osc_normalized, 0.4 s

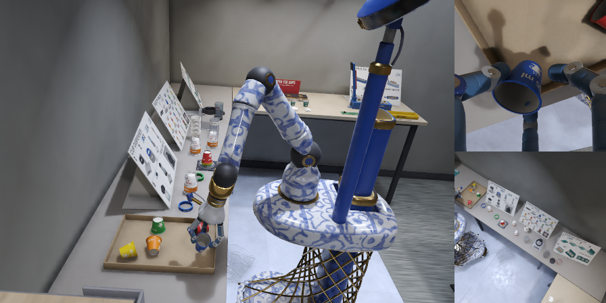R 409 251 97, 23 3 -97, -82 -53 -21, 47, tips 0 -32 147, 25 15 146, -29 17 147. Base. Camera 358 1111 877, -1 -89 -46, -100 -3 7

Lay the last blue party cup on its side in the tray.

[0.078, -0.061, -0.028, -0.468, -0.270, 0.454, 0.39, 0.000, 0.000, 0.000, 0.000, 0.000, 0.000, 0.000, 0.000, 0.000, 0.000, 0.000, 0.000]
